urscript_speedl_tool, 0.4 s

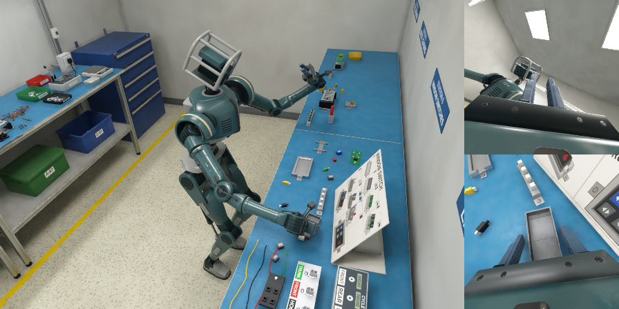R 253 1074 957, 41 69 59, 82 -1 -57, 71. L 336 700 1725, -59 -65 -48, -14 -51 85, 21. Base. Camera 1101, -4 59 81, 100 6 0

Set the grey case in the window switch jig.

speedl(in_tool([0.000, 0.000, 0.000, 0.00, 0.00, 0.00]), a=5) # right
rq_move(148) # right
speedl(in_tool([0.014, -0.136, -0.039, 0.65, 0.11, 0.02]), a=5) # left
rq_move(206) # left
set_base([0.000, 0.000, 0.000])
